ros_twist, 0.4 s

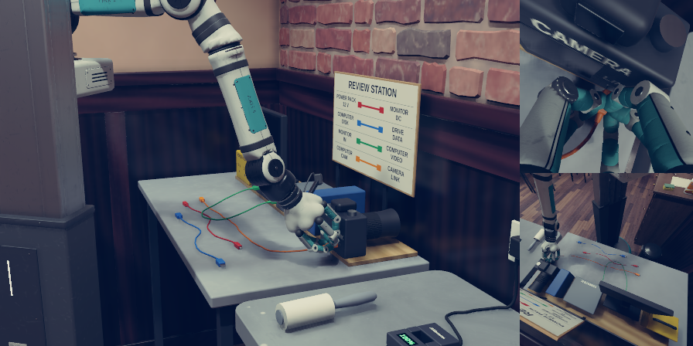R 131 -659 50, 36 -54 -76, -93 -23 -27, 7, tips 0 -11 140, 7 -3 138, 7 7 139, -3 13 141, -12 -9 142. Base. Camera -1181 -823 550, 94 24 -24, 25 -97 -1

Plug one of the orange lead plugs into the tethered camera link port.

twist: {linear: {x: 0.006, y: -0.008, z: -0.001}, angular: {x: 0.00, y: 0.00, z: 0.00}}
gripper: {position: 0.000}
thumb: {thumb_x: 0.000, thumb_y: 0.000, thumb_z: 0.000}
index: {index_x: 0.000, index_y: 0.000, index_z: 0.000}
middle: {middle_x: 0.000, middle_y: 0.000, middle_z: 0.000}
ring: {ring_x: 0.000, ring_y: 0.000, ring_z: 0.000}
little: {little_x: 0.000, little_y: 0.000, little_z: 0.000}
cmd_vel: {linear: {x: 0.000, y: 0.000}, angular: {z: 0.000}}
